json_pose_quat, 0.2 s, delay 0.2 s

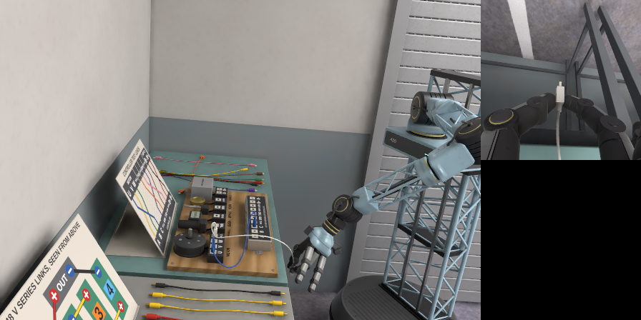R 726 169 746, 57 -14 -81, 25 97 1, 6, tips 0 -18 175, 30 119 162, 0 11 177, -30 119 162. Base. Camera 1529 1372 1612, -40 -86 -32, -92 39 8
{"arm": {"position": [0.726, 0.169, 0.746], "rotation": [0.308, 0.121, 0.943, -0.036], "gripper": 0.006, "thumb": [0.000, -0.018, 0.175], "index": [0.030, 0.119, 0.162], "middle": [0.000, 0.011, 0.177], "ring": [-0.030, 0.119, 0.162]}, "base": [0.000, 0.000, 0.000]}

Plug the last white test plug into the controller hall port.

{"arm": {"position": [0.704, 0.157, 0.833], "rotation": [0.314, -0.031, 0.949, 0.028], "gripper": 0.000, "thumb": [0.000, 0.005, 0.164], "index": [0.030, 0.106, 0.170], "middle": [0.000, -0.021, 0.159], "ring": [-0.030, 0.106, 0.171]}}
